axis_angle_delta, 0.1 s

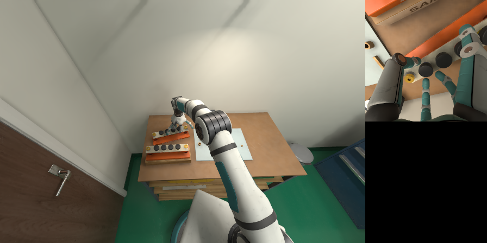R 564 478 952, 0 0 -100, 75 66 0, 45, tips 0 -31 147, 97 -31 141, 18 25 147, -18 25 146, -96 -31 141. Base. Camera 14 220 1738, 60 25 -76, 39 -92 0

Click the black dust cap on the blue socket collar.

position: 0.0 0.0 1.0; rotation: -0.03 0.03 -1.00 1.4; gripper: 5.0; thumb: 0.0 -0.2 0.0; index: 1.4 -0.4 -0.9; middle: 0.2 0.2 0.0; ring: -0.1 0.2 0.0; little: -1.4 -0.5 -1.0
